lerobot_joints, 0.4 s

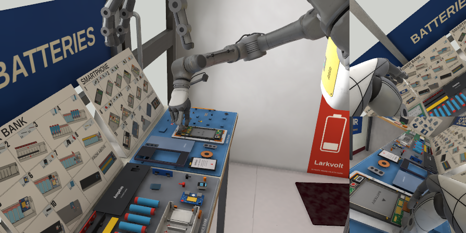R joints 48 42 -57 100 89 -60 -27, 574 -74 881, -17 4 -98, 12 99 2, 8, tips 17 35 122, 18 71 123, 7 47 72, -11 44 65. L joints 16 94 27 117 94 -94 33, 483 506 1346, 0 0 -100, -100 0 0, 104, tips 9 10 133, 25 -112 135, 6 -113 135, -11 -113 131. Torso joints 791. Base. Camera 299 1016 1464, 25 -87 -43, -96 -27 -1
{"right_j1.pos": 48.5, "right_j2.pos": 42.3, "right_j3.pos": -56.5, "right_j4.pos": 99.8, "right_j5.pos": 88.8, "right_j6.pos": -60.3, "right_j7.pos": -27.1, "right_grip.pos": 8, "right_thumb_x.pos": 17.1, "right_thumb_y.pos": 34.9, "right_thumb_z.pos": 122.3, "right_index_x.pos": 17.8, "right_index_y.pos": 71.0, "right_index_z.pos": 123.2, "right_middle_x.pos": 6.8, "right_middle_y.pos": 47.1, "right_middle_z.pos": 72.3, "right_ring_x.pos": -10.5, "right_ring_y.pos": 44.4, "right_ring_z.pos": 64.9, "left_j1.pos": 16.3, "left_j2.pos": 94.2, "left_j3.pos": 26.9, "left_j4.pos": 116.7, "left_j5.pos": 93.9, "left_j6.pos": -94.2, "left_j7.pos": 32.7, "left_grip.pos": 100, "left_thumb_x.pos": 8.8, "left_thumb_y.pos": 9.9, "left_thumb_z.pos": 133.1, "left_index_x.pos": 24.9, "left_index_y.pos": -112.5, "left_index_z.pos": 134.8, "left_middle_x.pos": 6.5, "left_middle_y.pos": -112.6, "left_middle_z.pos": 135.3, "left_ring_x.pos": -11.4, "left_ring_y.pos": -113.3, "left_ring_z.pos": 131.3, "t1.pos": 791.2, "forward.pos": 0.0, "left.pos": 0.0, "turn_left.pos": 0.0}

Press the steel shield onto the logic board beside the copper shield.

{"right_j1.pos": 49.6, "right_j2.pos": 42.4, "right_j3.pos": -55.8, "right_j4.pos": 99.3, "right_j5.pos": 90.0, "right_j6.pos": -61.3, "right_j7.pos": -27.2, "right_grip.pos": 7, "right_thumb_x.pos": 17.0, "right_thumb_y.pos": 33.7, "right_thumb_z.pos": 122.3, "right_index_x.pos": 17.8, "right_index_y.pos": 68.5, "right_index_z.pos": 123.7, "right_middle_x.pos": 6.8, "right_middle_y.pos": 47.0, "right_middle_z.pos": 79.0, "right_ring_x.pos": -10.5, "right_ring_y.pos": 43.4, "right_ring_z.pos": 69.5, "left_j1.pos": 16.3, "left_j2.pos": 94.2, "left_j3.pos": 26.8, "left_j4.pos": 116.7, "left_j5.pos": 93.9, "left_j6.pos": -94.1, "left_j7.pos": 32.7, "left_grip.pos": 100, "left_thumb_x.pos": 8.8, "left_thumb_y.pos": 9.9, "left_thumb_z.pos": 133.1, "left_index_x.pos": 24.9, "left_index_y.pos": -112.5, "left_index_z.pos": 134.8, "left_middle_x.pos": 6.5, "left_middle_y.pos": -112.6, "left_middle_z.pos": 135.3, "left_ring_x.pos": -11.4, "left_ring_y.pos": -113.3, "left_ring_z.pos": 131.3, "t1.pos": 791.2, "forward.pos": 0.0, "left.pos": 0.1, "turn_left.pos": 0.0}
